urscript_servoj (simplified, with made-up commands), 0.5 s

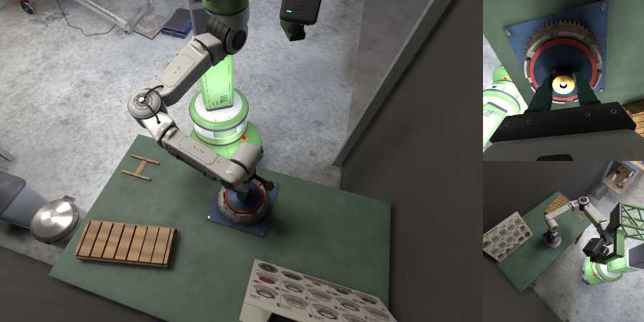R joints 59 81 -99 103 -101 84 -12, 762 -47 103, 0 0 -100, 84 -55 0, 45. Torso joints 456. Base. Camera 1136 -158 970, -49 13 -86, 24 97 1
servoj([1.0351, 1.4066, -1.7200, 1.7891, -1.7695, 1.4629, -0.2129])
rq_move(132)
set_torso([0.456])
set_base([0.000, 0.000, 0.0000])

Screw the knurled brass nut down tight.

servoj([1.0351, 1.4072, -1.7213, 1.7917, -1.7704, 1.4631, -0.2161])
rq_move(241)
set_base([0.000, 0.000, -0.0001])
